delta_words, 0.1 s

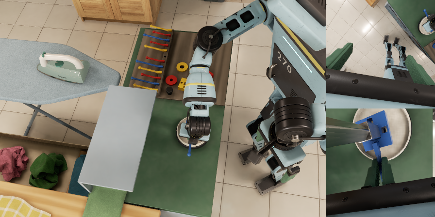R -4 1230 560, -15 96 23, 96 19 -18, 7. L 200 804 302, 0 100 0, -37 0 93, 110. Base. Camera 1323, -8 87 49, 100 10 0

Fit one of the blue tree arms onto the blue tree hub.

R down 5 tipaway 0 close 7 L right 0 B500500500
